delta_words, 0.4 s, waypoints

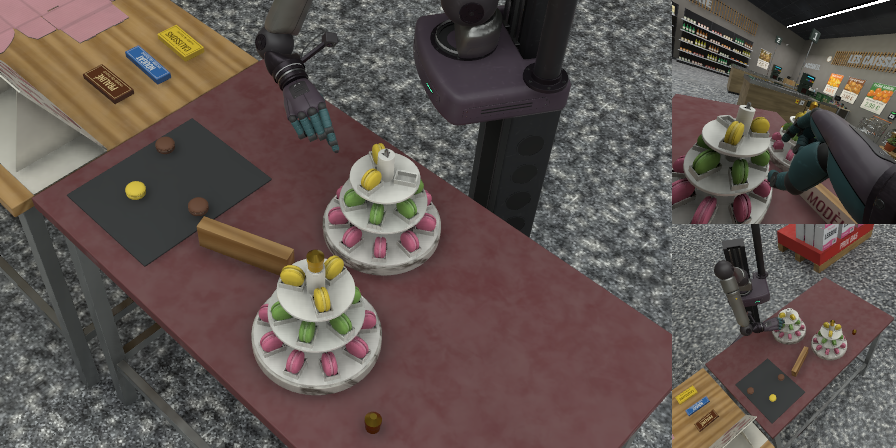R 0 1245 1292, 43 78 -45, 11 -54 -83, 30, tips 15 16 124, 15 78 126, 6 43 74, -10 40 65, -21 39 58. Base. Camera 1439, 0 75 66, 100 -1 0

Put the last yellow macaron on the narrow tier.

R left 131 down 3 away 13 tipaway 1 cw 21 tipleft 19 close 1t500500500i500500500m500500501r500500501l500500501 B500500500
